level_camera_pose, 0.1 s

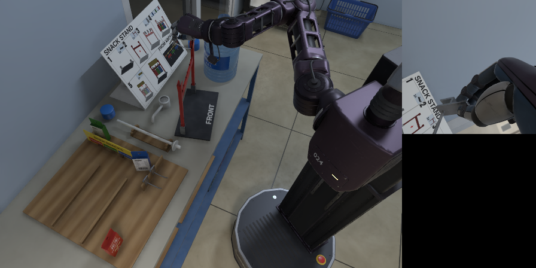R -72 557 767, -45 72 54, -81 -57 9, 0, tips 12 34 104, 20 44 105, 5 45 105, -9 36 47, -18 35 43. Base. Camera 962, 0 82 57, 100 0 0
R482639442455572554419443509000t500500500i500500500m500500500r500500500l500500500 B500500500

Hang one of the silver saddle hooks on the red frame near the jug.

R483643445460576551415449511000t500513495i498493497m500493496
